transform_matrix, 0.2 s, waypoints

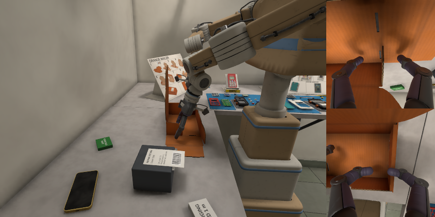R 379 -91 71, 20 6 -98, 0 -100 -6, 28, tips 0 -23 130, 0 22 130. L 419 107 31, 35 -3 -94, 0 100 -3, 77, tips 0 46 146, 0 -48 146. Base. Camera 414 800 412, 9 -92 -38, -100 -9 -1
right matrix: 0.979 0.000 0.204 0.379 -0.013 -0.998 0.063 -0.091 0.203 -0.065 -0.977 0.071; gripper: 0.028; thumb: 0.000 -0.023 0.130; index: 0.000 0.022 0.130
left matrix: -0.938 -0.001 0.347 0.419 -0.011 1.000 -0.027 0.107 -0.347 -0.030 -0.938 0.031; gripper: 0.077; thumb: 0.000 0.046 0.146; index: 0.000 -0.048 0.146
base: 0.000 0.000 0.000

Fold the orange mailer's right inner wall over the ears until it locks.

right matrix: 0.977 0.004 0.211 0.377 -0.011 -0.998 0.067 -0.092 0.211 -0.068 -0.975 0.064; gripper: 0.039; thumb: 0.000 -0.024 0.130; index: 0.000 0.033 0.137
left matrix: -0.938 -0.001 0.347 0.419 -0.011 1.000 -0.027 0.107 -0.346 -0.029 -0.938 0.031; gripper: 0.079; thumb: 0.000 0.048 0.146; index: 0.000 -0.047 0.146
base: 0.000 -0.001 0.000
